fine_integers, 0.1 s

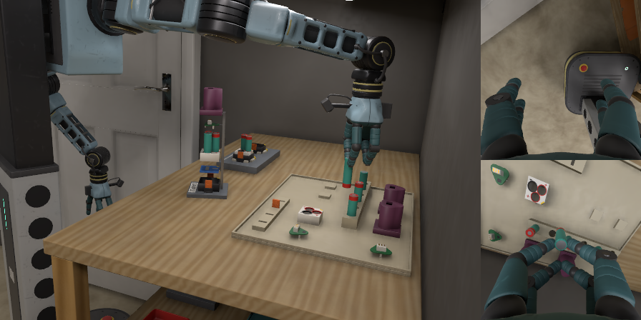R 394 -647 989, 0 0 -100, 67 75 -1, 13, tips 19 -14 130, 19 15 130, -19 7 128, -19 -5 127. L 182 248 588, 0 0 -100, 0 -100 0, 112, tips 19 66 131, 19 -66 131, -19 -66 131, -19 66 131. Base. Camera -373 -1151 1224, 63 73 -27, 77 -64 5
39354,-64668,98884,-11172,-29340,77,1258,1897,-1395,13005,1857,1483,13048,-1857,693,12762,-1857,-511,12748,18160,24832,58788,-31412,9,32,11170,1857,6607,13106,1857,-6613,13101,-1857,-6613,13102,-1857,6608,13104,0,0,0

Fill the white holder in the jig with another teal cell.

39960,-57527,100185,-9226,-30000,70,27,1898,-516,12638,1857,-102,12374,-1857,-58,12419,-1857,229,12411,18181,24824,58791,-31425,9,15,11170,1857,6611,13103,1857,-6614,13101,-1857,-6613,13101,-1857,6614,13101,16,7,5
